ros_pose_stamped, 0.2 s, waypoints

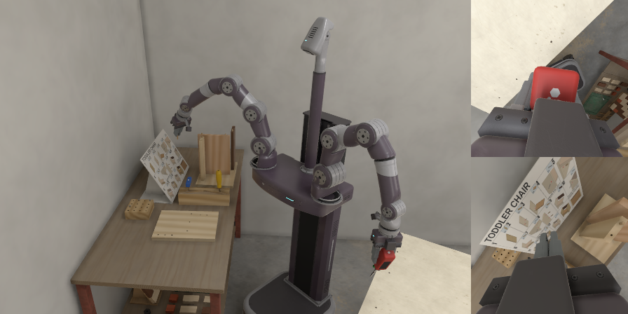R 238 -671 1119, 1 -50 -86, -100 -1 -1, 6. L 90 480 943, 0 0 -100, 77 -64 0, 46. Base. Camera 1192 934 1908, -58 -68 -45, -76 65 0
right_pose: {position: {x: 0.2376, y: -0.6706, z: 1.1189}, orientation: {x: 0.684, y: -0.681, z: 0.189, w: 0.181}}
right_gripper: {position: 0.0061}
left_pose: {position: {x: 0.0898, y: 0.4796, z: 0.9429}, orientation: {x: 0.905, y: 0.426, z: 0.001, w: 0.001}}
left_gripper: {position: 0.0458}
base: {forward: 0.0000, left: 0.0000, turn_left: 0.000}

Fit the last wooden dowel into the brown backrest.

right_pose: {position: {x: 0.1788, y: -0.6786, z: 1.1215}, orientation: {x: 0.654, y: -0.710, z: 0.177, w: 0.192}}
right_gripper: {position: 0.0000}
left_pose: {position: {x: 0.0898, y: 0.4796, z: 0.9441}, orientation: {x: 0.905, y: 0.426, z: 0.002, w: 0.000}}
left_gripper: {position: 0.0358}
